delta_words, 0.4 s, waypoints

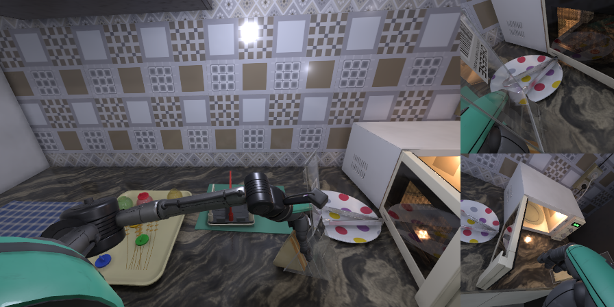R 395 120 125, 0 100 1, 56 0 83, 96, tips 15 -12 123, 21 106 124, 4 106 125, -13 107 122, -28 104 102. L 187 398 327, 35 90 -26, -59 -1 -81, 69, tips 15 -5 125, 24 -89 125, 6 -89 125, -10 -42 56, -22 -42 51. Base. Head 34 23. Camera 516, -1 43 90, 100 3 0

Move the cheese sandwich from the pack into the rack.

R right 0 L left 6 up 4 away 4 tipnear 2 tipright 3 close 15t501478499i499511500m500512499r500500500l501501501
